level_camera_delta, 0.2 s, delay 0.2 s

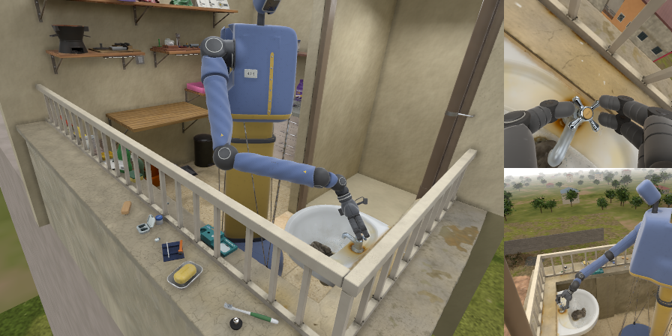R 535 828 1068, 46 77 -44, -25 -36 -90, 36, tips 0 -32 159, 15 26 160, -15 27 161. Base. Camera 1693, 2 43 90, 100 -5 0

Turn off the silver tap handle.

R500496500500500500496t500504499i500501500m500499500 B500500500
